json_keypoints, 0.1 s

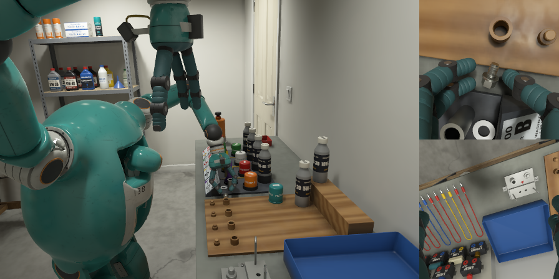R 388 -327 493, 0 0 -100, 0 100 0, 126, tips 0 -75 146, 12 74 147, -12 74 147. L 351 281 46, 24 -30 -92, -93 -35 -13, 28, tips 0 23 146, 12 -22 147, -12 -22 147. Base. Camera 534 -736 572, -22 93 -29, 98 22 -4
{"right": {"points": [387.8, -326.9, 612.9, 387.8, -399.8, 492.8, 387.8, -253.7, 493.1], "thumb": [0.0, -74.9, 145.6], "index": [11.5, 73.6, 146.7], "middle": [-11.5, 73.6, 146.7]}, "left": {"points": [322.3, 317.5, 156.6, 329.2, 272.5, 43.0, 373.5, 289.3, 49.1], "thumb": [0.0, 23.0, 145.8], "index": [11.5, -21.9, 146.7], "middle": [-11.5, -21.8, 146.7]}, "base": [0.0, 0.0, 0.000]}

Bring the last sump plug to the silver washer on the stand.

{"right": {"points": [388.2, -327.0, 612.5, 388.1, -399.9, 492.4, 388.1, -253.8, 492.6]}, "left": {"points": [321.1, 317.6, 151.3, 330.2, 273.3, 37.6, 374.3, 290.0, 44.6], "thumb": [0.0, 23.1, 145.8], "index": [11.5, -21.6, 146.4], "middle": [-11.5, -21.5, 146.4]}, "base": [0.0, -0.1, 0.000]}
